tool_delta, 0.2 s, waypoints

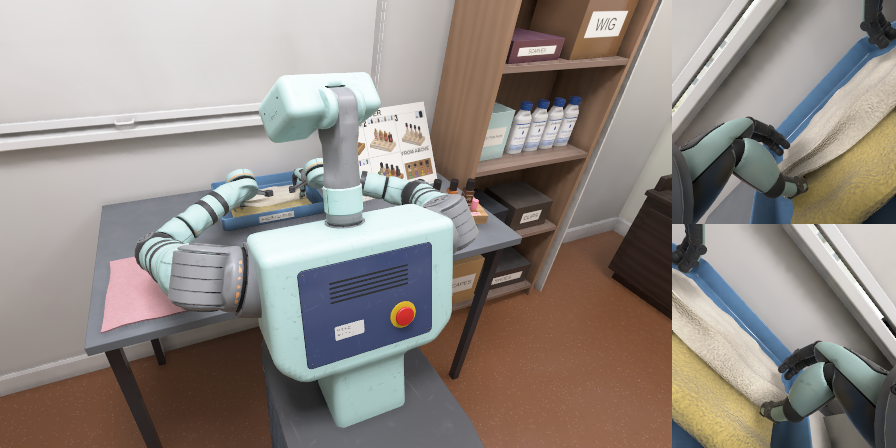R -97 660 1160, -13 94 32, -36 -34 87, 43, tips 13 11 105, 18 67 105, 4 66 106. L -277 660 1084, -13 94 32, 36 34 -87, 42, tips 13 -12 105, 18 -67 105, 3 -67 105. Base. Camera 707, 2 56 83, 100 -4 0

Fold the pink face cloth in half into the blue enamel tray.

R500496485498500500517t500492500i500508500m500510500 L501504486502500500517t500508500i500492500m500492500 B500499500
